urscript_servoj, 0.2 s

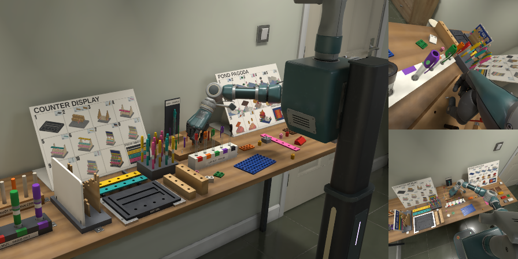R joints 60 19 -69 64 94 -69 -77, 580 34 49, 11 4 -99, -30 95 0, 5, tips 17 33 106, 18 62 108, 6 44 74, -10 40 66, -21 39 60. Torso joints 710. Base. Camera -709 1152 785, 71 -60 -37, -64 -77 4
servoj([1.0511, 0.3370, -1.1957, 1.1210, 1.6431, -1.2029, -1.3404])
rq_move(242)
set_thumb([0.017, 0.033, 0.106])
set_index([0.018, 0.062, 0.108])
set_middle([0.006, 0.044, 0.074])
set_ring([-0.010, 0.040, 0.066])
set_little([-0.021, 0.039, 0.060])
set_torso([0.710])
set_base([0.000, 0.000, 0.0000])

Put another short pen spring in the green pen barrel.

servoj([1.0382, 0.3300, -1.1959, 1.1033, 1.6386, -1.1933, -1.3576])
rq_move(241)
set_index([0.018, 0.062, 0.107])
set_ring([-0.010, 0.040, 0.065])
set_little([-0.022, 0.039, 0.059])
